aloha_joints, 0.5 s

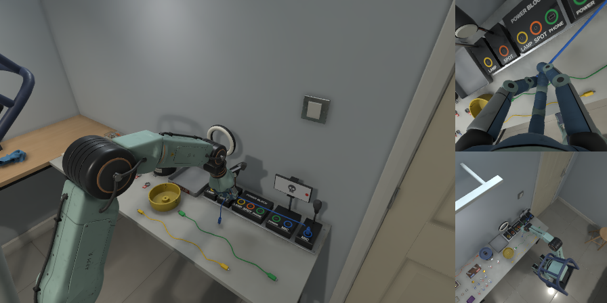R joints 2 11 97 1 40 149, 549 -20 160, 34 0 -94, -83 -47 -30, 21, tips 0 9 142, 23 6 154, 19 12 140. Torso joints 177. Base. Camera -34 -437 818, 68 49 -54, 58 -82 -1
[0.030, 0.199, 1.695, 0.021, 0.704, 2.606, 0.15, 0.000, 0.009, 0.142, 0.023, 0.006, 0.154, 0.019, 0.012, 0.140, 0.177, 0.000, 0.000, 0.000]

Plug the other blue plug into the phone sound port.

[0.022, 0.189, 1.708, 0.005, 0.693, 2.617, 0.12, 0.000, 0.013, 0.138, -0.018, -0.010, 0.132, 0.014, -0.008, 0.134, 0.177, 0.000, 0.000, 0.000]
